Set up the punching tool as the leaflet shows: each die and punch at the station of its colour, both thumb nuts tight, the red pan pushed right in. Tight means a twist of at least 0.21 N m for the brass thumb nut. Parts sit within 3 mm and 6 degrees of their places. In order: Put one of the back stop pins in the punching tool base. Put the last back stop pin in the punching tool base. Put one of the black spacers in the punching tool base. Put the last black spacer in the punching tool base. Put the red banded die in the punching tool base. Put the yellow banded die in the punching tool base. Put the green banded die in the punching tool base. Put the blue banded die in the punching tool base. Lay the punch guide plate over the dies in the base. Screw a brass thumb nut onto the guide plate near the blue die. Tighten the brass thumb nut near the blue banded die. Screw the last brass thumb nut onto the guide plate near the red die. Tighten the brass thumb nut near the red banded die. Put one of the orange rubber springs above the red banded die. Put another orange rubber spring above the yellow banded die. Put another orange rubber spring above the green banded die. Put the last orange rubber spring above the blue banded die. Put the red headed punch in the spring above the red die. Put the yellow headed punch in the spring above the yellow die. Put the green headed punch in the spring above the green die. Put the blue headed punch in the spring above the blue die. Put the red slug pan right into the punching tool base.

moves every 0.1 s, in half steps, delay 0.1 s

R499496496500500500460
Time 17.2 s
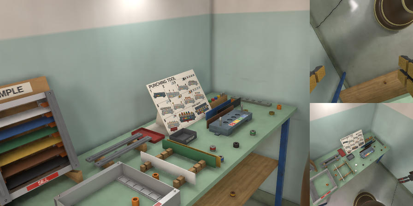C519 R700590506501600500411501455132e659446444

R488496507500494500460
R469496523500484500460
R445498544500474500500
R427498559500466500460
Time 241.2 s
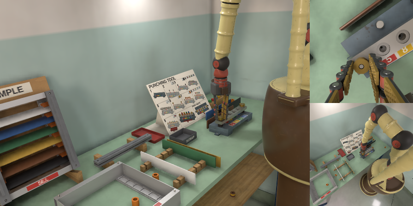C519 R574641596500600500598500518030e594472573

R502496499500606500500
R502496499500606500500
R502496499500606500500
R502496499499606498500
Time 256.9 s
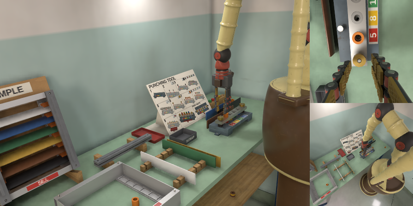C519 R573631593500600500573500432041e599464568

R435498414
R435498414
R435496412
R435496412
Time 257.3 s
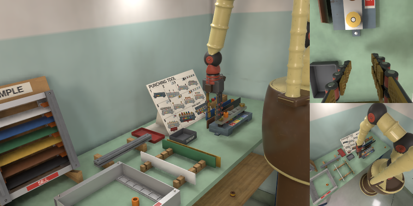C519 R559632575500600501573500432041e589463556

R435498412
R435498412498500501500
R435498412
R433498412
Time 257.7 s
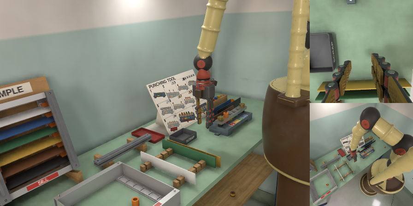C519 R544631556501600501573500432041e581464543

R435498412
R435498412
R435496412
R435498412
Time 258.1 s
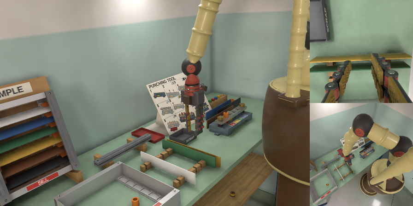C519 R529632537501600501573500432041e574466530

R433498412
R433498412
R433496412
R433496412
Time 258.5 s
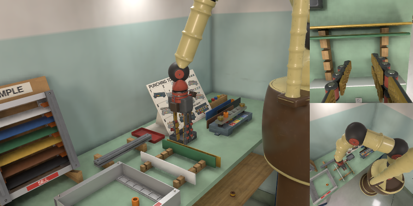C519 R515632518501600501573500432041e568470518

R435498412
R435498412
R435496414
R435496414
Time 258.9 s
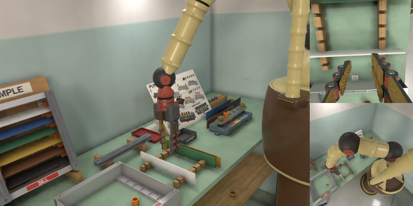C519 R500632499501600500573500432041e562476507

R435498412
R435498412
R435496412
R435496414
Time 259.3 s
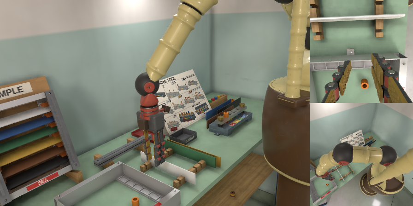C519 R485632480501600500573500432041e556484497

R436500416
R445518428
R463528446
R485520473
